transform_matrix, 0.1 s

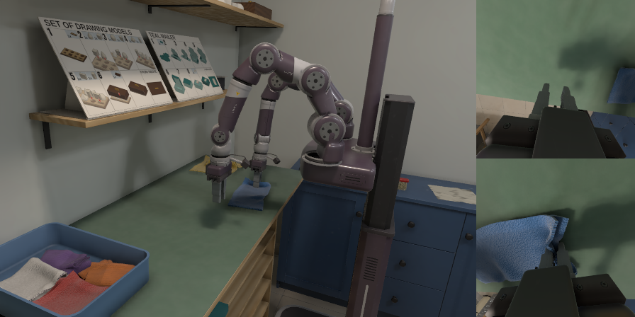R 391 -145 877, 0 13 -99, 4 -99 -13, 12. L 374 309 990, 0 0 -100, 0 -100 0, 26. Base. Camera -82 1281 1463, 36 -89 -29, -92 -39 5
right matrix: 0.999 0.042 0.002 0.391 0.041 -0.990 0.133 -0.145 0.008 -0.133 -0.991 0.877; gripper: 0.012
left matrix: 1.000 0.004 -0.004 0.374 0.004 -1.000 -0.002 0.309 -0.004 0.002 -1.000 0.990; gripper: 0.026
base: 0.000 0.000 0.000

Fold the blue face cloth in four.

right matrix: 0.999 0.042 0.001 0.391 0.041 -0.992 0.119 -0.142 0.006 -0.119 -0.993 0.883; gripper: 0.008
left matrix: 1.000 0.004 -0.004 0.375 0.004 -1.000 -0.002 0.309 -0.004 0.002 -1.000 0.990
